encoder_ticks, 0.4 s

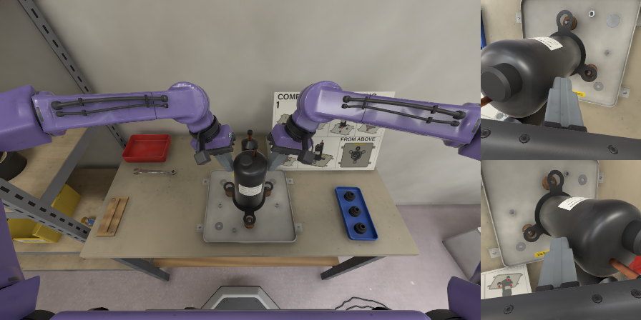R joints 118 45 66 109 -35 -76 66, 457 -86 220, -8 37 -93, -15 91 38, 0. L joints 118 35 66 106 -35 -71 70, 457 29 219, -8 -36 -93, 14 92 -37, 0. Torso joints 740. Base. Head 0 52. Camera 131 -1 664, 61 0 -79, 0 -100 0
3386,2557,2796,3293,1646,1183,2797,0,3385,2443,2800,3253,1646,1237,2839,0,740,0,0,2048,2047,2640

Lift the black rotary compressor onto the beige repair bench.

3389,2492,2826,3306,1638,1256,2841,0,3407,2557,2804,3333,1646,1233,2818,0,742,0,0,2048,2049,2638
